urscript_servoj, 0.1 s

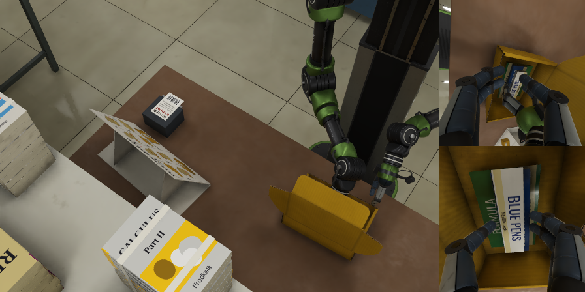R joints -43 2 91 -30 -64 -130, 440 42 53, 0 0 -100, -100 2 0, 55, tips 0 -35 145, 12 37 146, -12 37 147. L joints -32 -36 130 -45 -51 -121, 352 151 149, 34 0 -94, 93 17 34, 24, tips 0 21 145, 12 -20 147, -12 -20 146. Torso joints 734. Base. Camera 1244 136 1730, -44 -29 -85, -51 86 -3
servoj([-0.7418, 0.0263, 1.5809, -0.5171, -1.1204, -2.2667]) # right
rq_move(143) # right
set_thumb([0.000, -0.035, 0.145]) # right
set_index([0.012, 0.037, 0.146]) # right
set_middle([-0.012, 0.037, 0.147]) # right
servoj([-0.5655, -0.6324, 2.2665, -0.7929, -0.8848, -2.1041]) # left
rq_move(207) # left
set_thumb([0.000, 0.021, 0.145]) # left
set_index([0.012, -0.020, 0.147]) # left
set_middle([-0.012, -0.020, 0.146]) # left
set_torso([0.734])
set_base([0.000, 0.000, 0.0000])

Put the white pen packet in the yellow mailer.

servoj([-0.7387, 0.0124, 1.7872, -0.4865, -1.3000, -2.3483]) # right
rq_move(118) # right
set_thumb([0.000, -0.041, 0.145]) # right
set_index([0.012, 0.042, 0.147]) # right
set_middle([-0.012, 0.043, 0.147]) # right
set_middle([-0.012, -0.020, 0.147]) # left
set_base([0.000, 0.000, 0.0001])
